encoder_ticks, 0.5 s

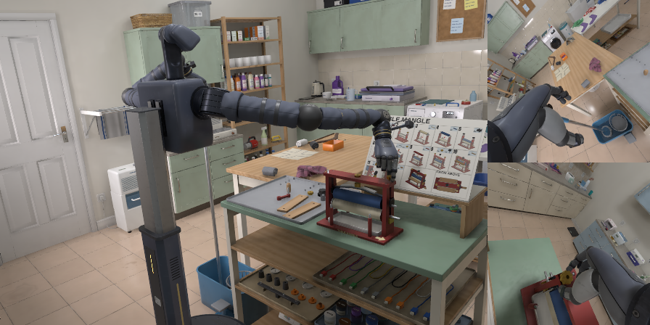R joints 68 57 -70 42 49 -102 121, 474 -680 236, 0 -1 -100, -75 -66 0, 18, tips 15 23 124, 15 70 125, 6 44 65, -10 40 59, -22 40 53. L joints 76 83 -38 128 86 -94 42, 411 346 511, 0 1 -100, -100 0 0, 75, tips 15 -2 125, 24 -92 125, 6 -92 126, -10 -40 66, -21 -40 59. Torso joints 902. Base. Camera -815 -1356 701, 63 73 -26, 74 -67 -8
2821,2698,1253,2525,2611,889,3427,18,15,23,124,15,70,125,6,44,65,-10,40,59,-22,40,53,2913,2995,1611,3504,3028,979,2523,75,15,-2,125,24,-92,125,6,-92,126,-10,-40,66,-21,-40,59,902,0,0,2048

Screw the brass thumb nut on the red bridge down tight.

2743,2931,1206,2905,2605,1185,3114,20,15,22,124,15,71,125,6,43,72,-9,40,64,-22,40,54,2913,2996,1611,3503,3029,979,2522,75,15,-2,125,24,-92,125,6,-92,126,-10,-40,66,-21,-40,59,902,0,0,2048
